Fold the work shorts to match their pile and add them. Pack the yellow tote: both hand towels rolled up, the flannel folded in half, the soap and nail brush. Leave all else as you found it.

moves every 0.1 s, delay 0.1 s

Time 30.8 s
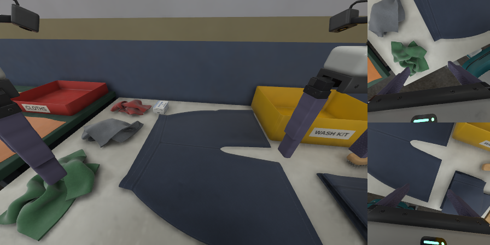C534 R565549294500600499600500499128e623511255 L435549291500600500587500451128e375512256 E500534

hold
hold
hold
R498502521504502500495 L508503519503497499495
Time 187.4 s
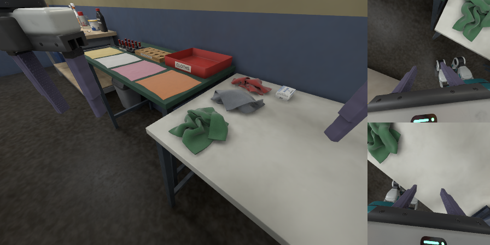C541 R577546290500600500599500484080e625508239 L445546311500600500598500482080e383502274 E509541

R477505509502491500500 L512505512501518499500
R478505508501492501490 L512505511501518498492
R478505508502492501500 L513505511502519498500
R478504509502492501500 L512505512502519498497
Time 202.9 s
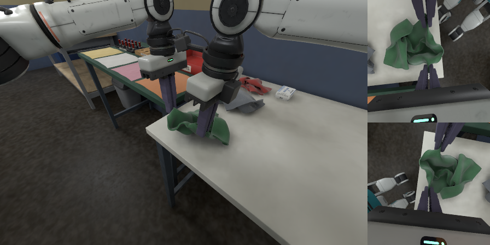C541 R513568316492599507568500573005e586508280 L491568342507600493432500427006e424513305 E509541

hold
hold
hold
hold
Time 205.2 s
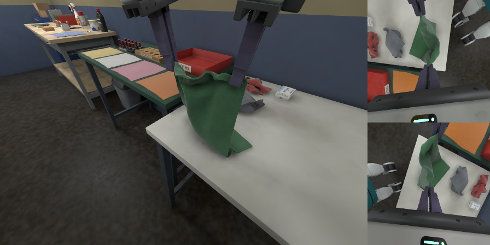C541 R530532321501597523551480583005e589495270 L494532343519597513449521416006e423499298 E509541

R512472503512495494500 L504472497512494495500e487486486
R512472503512495494500 L504473497512494495500
R513472503513495494500e508488483 L504472497512495495500
R513472503513494495500 L504471498512495494500
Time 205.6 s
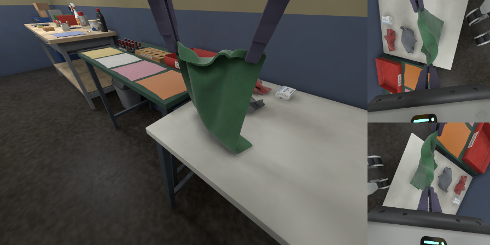C541 R535520322507591540542461582005e591490265 L496520342525592532459540418006e419493293 E509541

R513472503512494495500 L504471497512495494500
R512472503512495494500 L504472497512495495500
R512471503513495494500 L503472497512495495500
R512471502513495494500 L503471497512495495500e494489486
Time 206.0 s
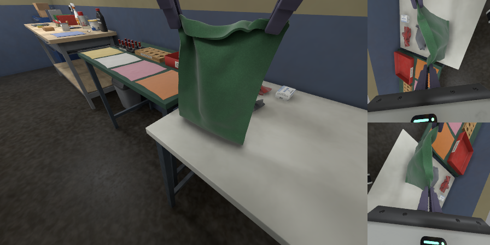C541 R541508324511582557531443576005e595486258 L497508341529582550469557424006e415489288 E509541

R512471503512495495500 L503471497512495494500
R511473503511495495500 L503473497511495495500
R507483502507497497500e506497490 L502483498507497497500
R502494500503499499500
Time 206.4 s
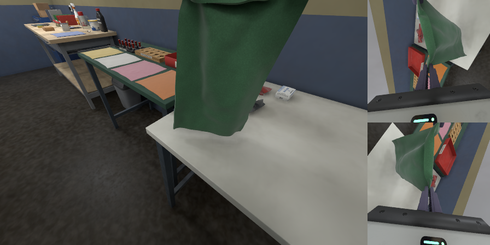C541 R546496325511570570521429567005e599485253 L498496339531570565479571433006e413485283 E509541

hold
hold
hold
hold
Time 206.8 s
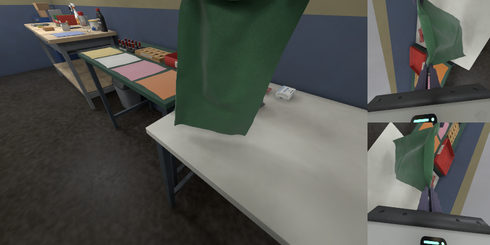C541 R546495324511569571521428566005e599484252 L499495339531569565479572434006e413484282 E509541

E493486
E482461
E470437
E467429
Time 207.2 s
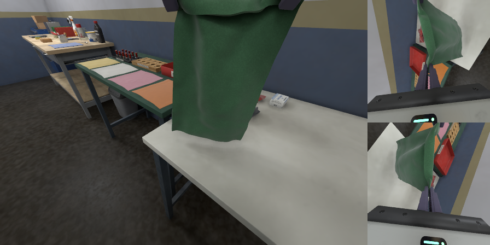C536 R542497326508569572518428567005e598486255 L494497338528569566482572433006e411486278 E506536

E474445
hold
hold
hold
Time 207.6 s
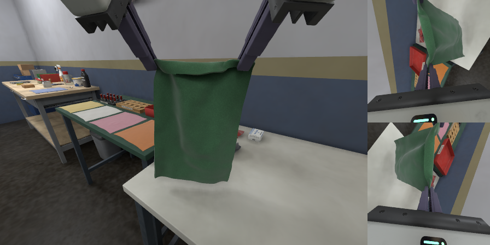C523 R531502328501569572511428569005e595492264 L482502336521569569490572431006e406491267 E500523

hold
hold
hold
hold
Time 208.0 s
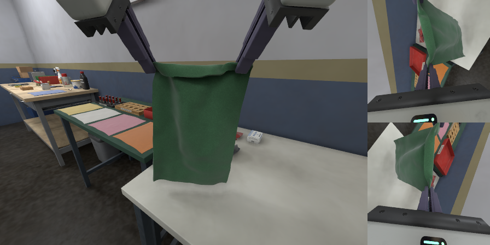C523 R531502328500569572510428569005e595492265 L482503336520569569490572431006e406491266 E500523

hold
hold
hold
hold
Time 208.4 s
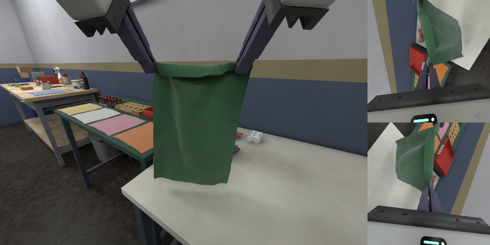C523 R531502328500569572510428569005e595492265 L482503336520569569490572431006e406491266 E500523

hold
R503495502506498499500 L501495499506498499500
R506490503511496499500 L502490497511496499500
R507488502513495499500 L502488495513495499500
R507488503514495499500 L502488495513495499500
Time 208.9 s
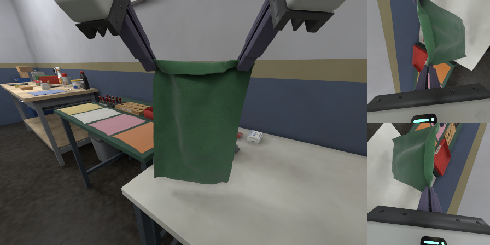C523 R532500329499563577508423563005e598493263 L482501335519563575492577437006e405491265 E500523

R506489504514496499500 L501489496513496499500
R506490503512496499500 L502489495512496499500e497494489
R504493501507497499500 L501493497508498499500
L500497499
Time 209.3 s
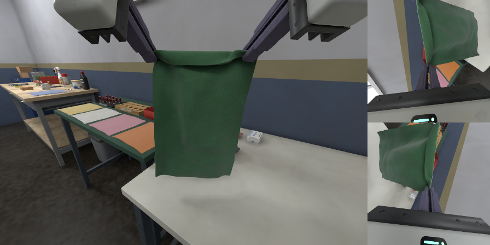C523 R535496330494547588503412547005e605497261 L483496333514547587498588453006e403489261 E500523

R499500500501500500500
hold
hold
hold
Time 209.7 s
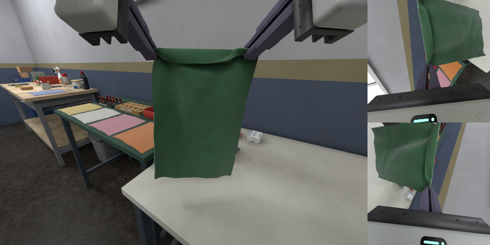C523 R535495330493545589502411545005e606497260 L483495333514545588498589455006e403488260 E500523

hold
hold
B500500498
B500500490
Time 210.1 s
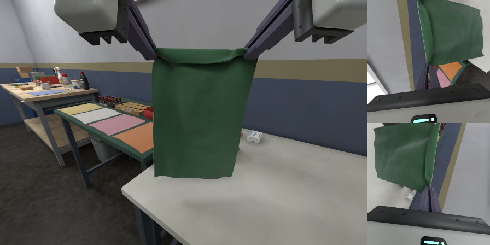C523 R535495330493545589502411545005e606497260 L483495333514545588498589455006e403488260 E500523

B500500477
R502499500 L501500500 B500500463
B500500451
R501500500500501500500 L501500500 B500500441
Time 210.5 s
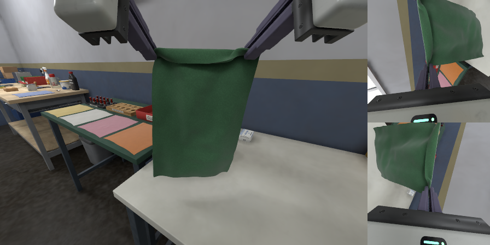C523 R535495330494545589502411545005e606497260 L483495333515545588498589455006e403488260 E500523

R501500500 L501500500 B500500434
B500500429
B500500426
B500500426
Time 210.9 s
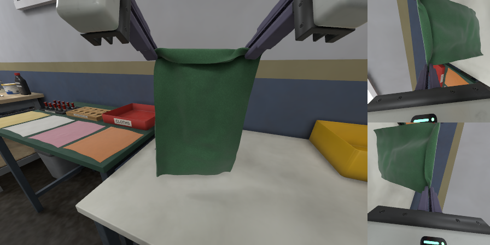C523 R535495330494545589502411545005e606497260 L483495333514545588498589455006e403488260 E500523

B500500430
B500500436
B500500444
B500500454
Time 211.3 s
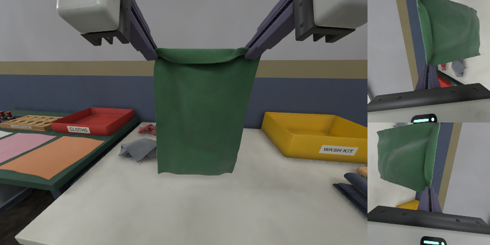C523 R535495330494545589502411545005e606497260 L483495333514545588498589455006e403488260 E500523

B500500466
R499500500 L499499499 B500500479
B500500491
R499500500 L498500500
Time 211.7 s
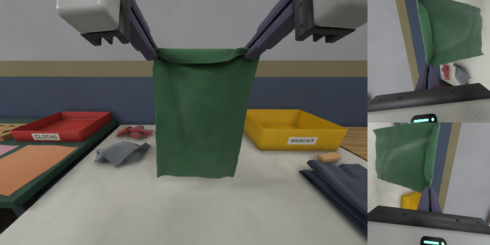C523 R535495330494545589502411545005e606497260 L483495333514545588498589455006e403488260 E500523

R499500500
hold
hold
hold
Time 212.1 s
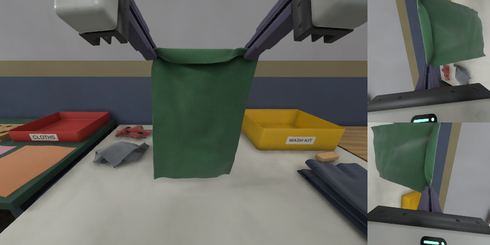C523 R535495330494545589502411545005e606497260 L483495333514545588498589455006e403488260 E500523

hold
E500505
E500522
E500542
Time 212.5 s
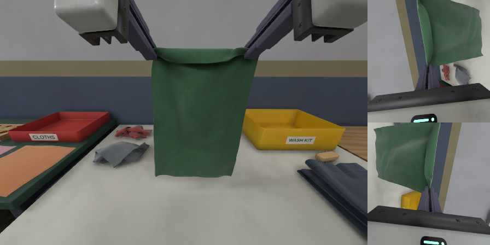C523 R535495330494545589502411545005e606497260 L483495333514545588498589455006e403488260 E500523

E500552
E500542
hold
hold
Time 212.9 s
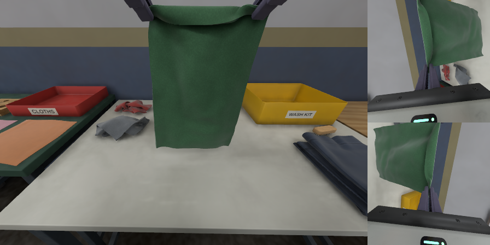C533 R535491331494545589502411545005e606493261 L483491334515545588498589455006e403484261 E500534

hold
hold
hold
hold
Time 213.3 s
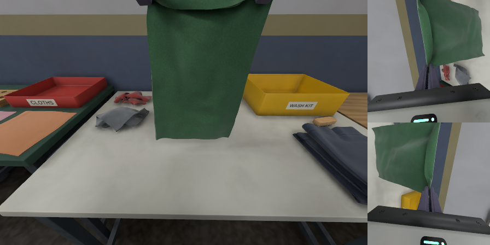C535 R535490332494545589502411545005e606492261 L483490334515545588498589455006e403483262 E500536

hold
hold
hold
hold
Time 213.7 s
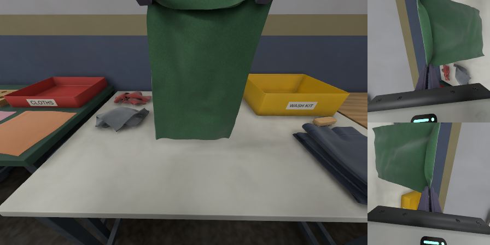C535 R535490332494545589502411545005e606492261 L483490334515545588498589455006e403483262 E500536

hold
hold
hold
hold
R502502516501500500500 L502502515501500500500
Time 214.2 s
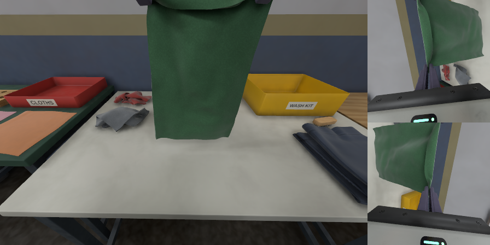C535 R535490332494545589502411545005e606492261 L483490334515545588498589455006e403483262 E500536

R504504531 L503504531
R505506539501500500500 L504506539501500500500
R505504538503500500500 L504504537502499500500
R505503536 L504503535503499500500e511504512
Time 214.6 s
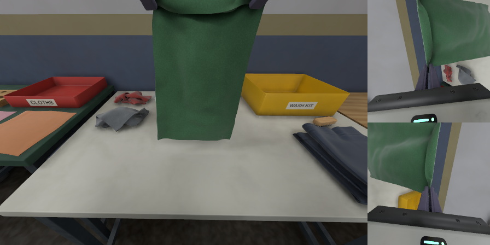C535 R536491342494545589502411545005e605495265 L484492345515544588498590455006e406485266 E500536

R505504537502500501500e499508508 L505504536e511504512
R505504538503499501500e499507509 L504504536502500500500e511506514
R505504537 L503504536503500500500e511507514
R505505537502500500500 L504504536e513507514
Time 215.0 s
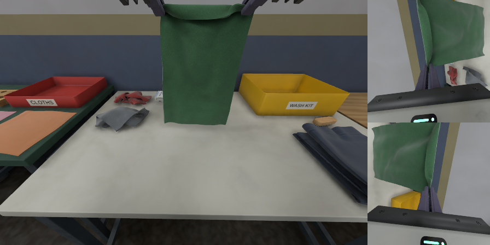C535 R539493359493542591502409542005e604498270 L486493360513542590498591458006e411487272 E500536

R505504537503500500500 L504504536502500500500
R505504537 L504504536503499500500
R506504537503500500500 L504504536
R505504537 L503503537502500500500
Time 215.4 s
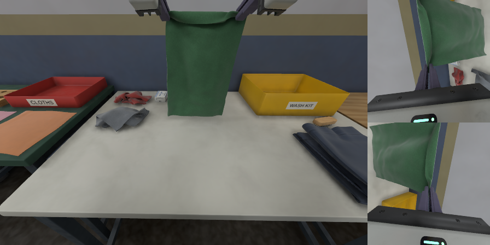C535 R541495375493540591501408540005e601502275 L488495376513540591499592460006e418491279 E500536

R505503537503500500500 L503503537502500500500
R505503536503499501500e489505511 L503504536503499500500e521508512
R505504533 L503504532
R504506514501500500500 L502505513501500500500
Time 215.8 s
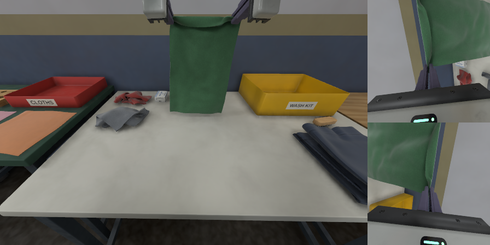C535 R543497391492538592501407538005e596505281 L490498392512538592499592462006e427495285 E500536

R501509493499500500500 L500509493499500499500
R501509482498501500500 L499509483498500500500
R500510482497501500500 L499509482497500500500
R501512483496500500500 L499511483496500500500
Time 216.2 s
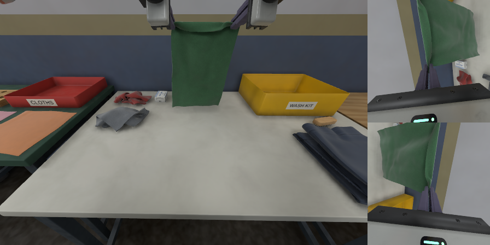C535 R544501391492539592501408539005e597506281 L491501393512539591499592461006e426496286 E500536

R500511483496500501500 L499512483496500500500
R501511482496500501500 L500511483497500500500
R500512482496500500500 L499512483496499500500
R500514482495500500500 L499514481494500500500e494496495
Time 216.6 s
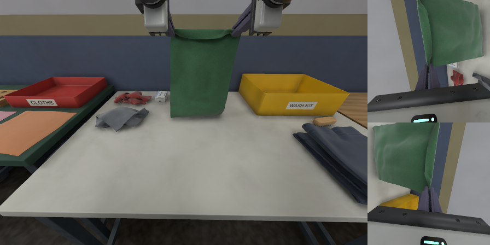C535 R544506384492543590501410544005e601507278 L490506385512543589499590457006e422496284 E500536

R500516481493501500500 L499516480493500500500e494496495
R500516480491501500500 L499516480492500500500
R500517479491500500500e504495494 L499517480491500500500
R500517479491500500500e505497494 L500517480491500501500
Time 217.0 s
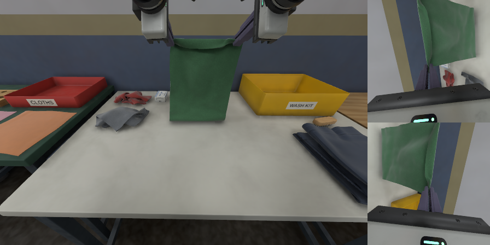C535 R543512376492551585502414552005e604507277 L490513377512552585499586448006e419495283 E500536

R501517479492500500500 L500517479492500501500
R500517480491500500500 L499517479492500500500
R500517480491500500500 L499517479492500500500
R500517479491500500500 L499517480491500500500
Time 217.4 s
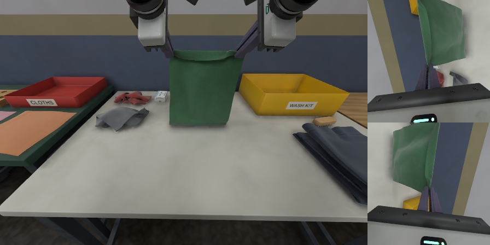C535 R543520366492561579502421562005e606507274 L490520368512561578498579438006e416495282 E500536

R501518479491500500500 L500517479491500500500
R500520479491500500500 L500520479491500501500
R499523479490500500500 L499523479490499501500e498500499
R500524479489500500500 L499524479489499500500e498501500
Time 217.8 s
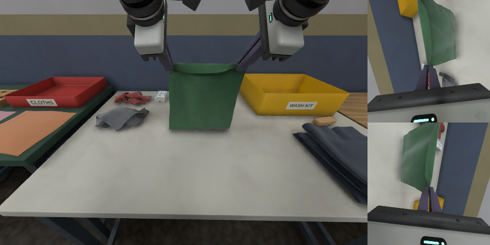C535 R543528357491571570502430571005e608508273 L490528358512571570498570429006e415496282 E500536

R500524479489500500500 L500524479489500500500e497503501
R500524479489500500500 L500524479489500500500
R500525479489500500500 L499524479489500500500
R500524479489500500500e502501499 L499524479490500500500
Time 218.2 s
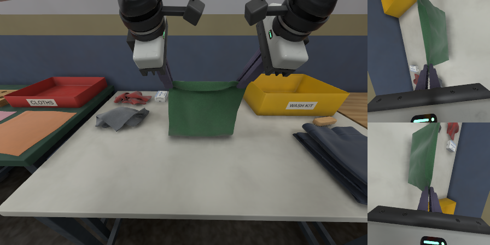C535 R543538348491580559502441581005e610510273 L490538349511581558498558419006e414497282 E500536

R500523478489500500500 L499524478490500501500
R500523478489500500500 L500524478489500501500
R500524478489500500500 L500523479489500500500
R500524478489500500500 L499523479489500500500
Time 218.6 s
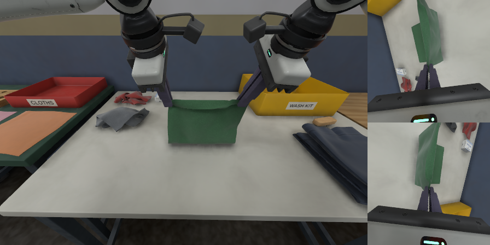C535 R543549339490589545502455589005e611512273 L489549340511589545498545411006e412500284 E500536

R500523478489500500500 L499523478489500500500
R500523478489500500500 L500523478489500500500e499506503
R500523479489500500500 L500523478490500500500
R500523478489500500500 L500522478490500500500
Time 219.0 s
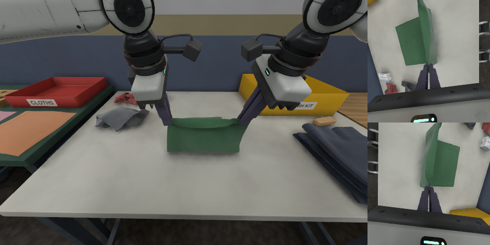C535 R542559329490595531502469595005e612515273 L489559330511595530498530405006e411503285 E500536

R500523478489500500500 L499523478489500501500
R500523478489500500500 L499523478489500501500
R500522479490500500500e501505501 L500523479490500500500
R500520483493500500500e501504500 L499520483493500500500
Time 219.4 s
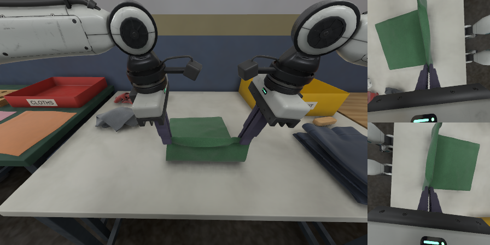C535 R542569319490598516502484599005e613519274 L489569321510598515498515401006e411507288 E500536

R500518487495500500500e502506500 L499518487496500500500
R501517489e501506500 L500516489497500500500
R500516490497500500500 L500516490497500500500
R500516490497500500500 L499516490497500500500
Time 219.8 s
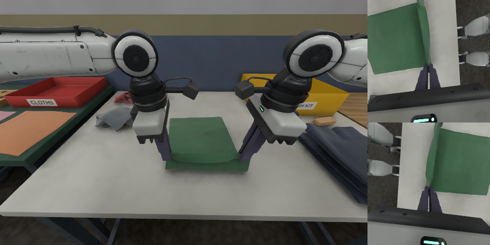C535 R542577313490599508503492600005e615521273 L489577314510599507498508400006e410511289 E500536

R500517490497500500500 L499517490497500500500
R500517490497500500500 L500517490497500500500e500505502
R500516490497500500500 L500516490497500500500e500503501
R501516489497500500500 L500516490497500500500
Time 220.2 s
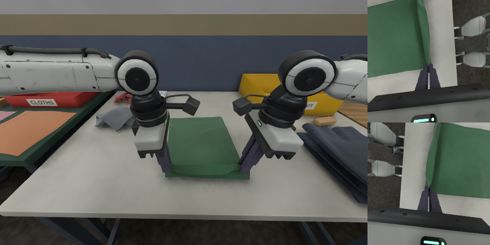C535 R542585309490599504503496600005e616524273 L489585310510599503498503400006e409514290 E500536

R501515490497500500500 L500516490
R500510494 L499510494499500500500
hold
hold
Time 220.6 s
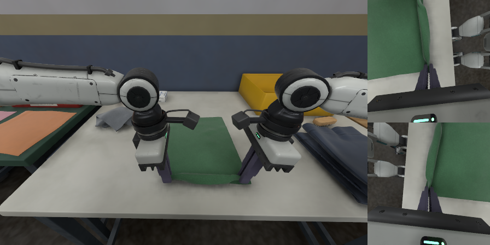C535 R542590305489599501502499600005e617527273 L489590306511599501498501400006e408516290 E500536

hold
R500501500499500499514 L500502499499500501505
R500501500499500499507
hold
L499501500
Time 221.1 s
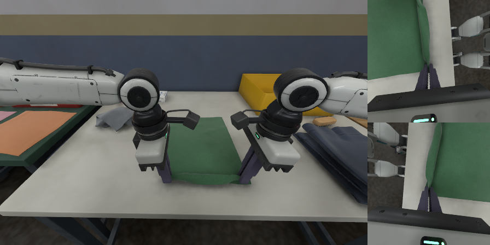C535 R542590305490600501502500600005e616527273 L489590306510599500498500400006e409516291 E500536

R500501500
hold
L500501500
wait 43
R500501500500500500511 L500501500500500500511
hold
hold
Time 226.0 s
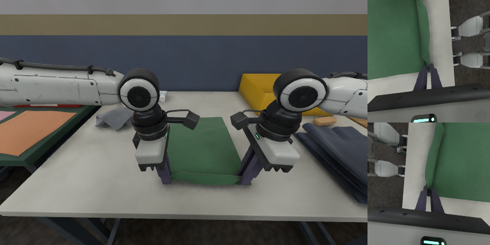C535 R542590305490600500502500600012e616527273 L489590306510599500498500400011e409516291 E500536

R500500500
hold
hold
hold
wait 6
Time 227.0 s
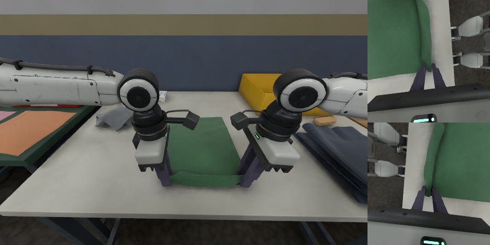C535 R542590305490600500502500600023e616527273 L489590306510599500498500400022e409516290 E500536

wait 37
R500500500500500500511 L500501501500500500512
hold
hold
hold
hold
